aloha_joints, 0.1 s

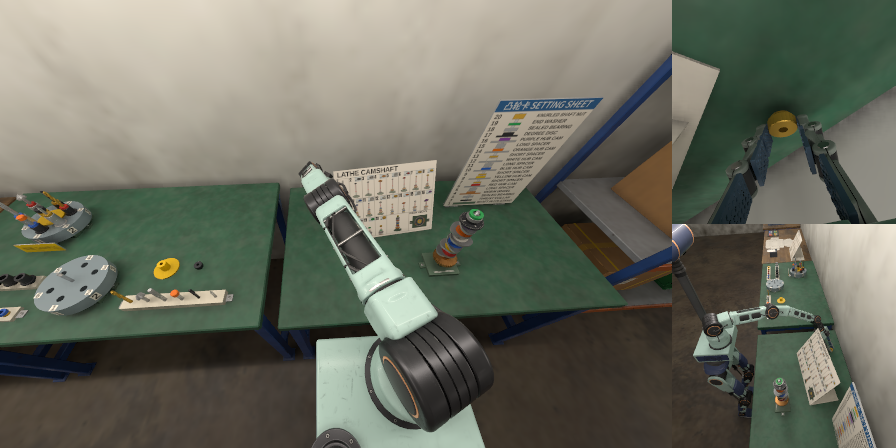R joints -23 89 -22 35 -14 40 73, 805 90 38, 46 -35 -82, 61 79 0, 33. Torso joints 435. Base. Camera -4 131 805, 62 -4 -78, -6 -100 0
[-0.399, 1.561, -0.387, 0.602, -0.244, 0.701, 1.275, 0.24, 0.435, 0.000, 0.000, 0.000]

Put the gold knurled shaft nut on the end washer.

[-0.394, 1.501, -0.377, 0.627, -0.240, 0.727, 1.240, 0.17, 0.435, 0.000, 0.000, 0.000]
